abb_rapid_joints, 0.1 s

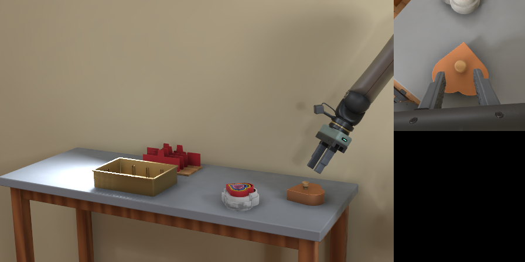R joints 51 27 24 120 -137 -31 -108, 505 -144 99, 42 36 -84, 65 -76 0, 39. Torso joints 482. Camera 31 1522 615, 45 -86 -23, -89 -45 -1
MoveAbsJ [51.2,27.3,24.0,119.6,-137.0,-31.0,-107.9], vmax, fine, tool0;
g_MoveTo 38.9;
Set_torso [481.5];

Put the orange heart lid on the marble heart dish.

MoveAbsJ [51.0,28.0,24.0,119.4,-137.0,-30.4,-107.9], vmax, fine, tool0;
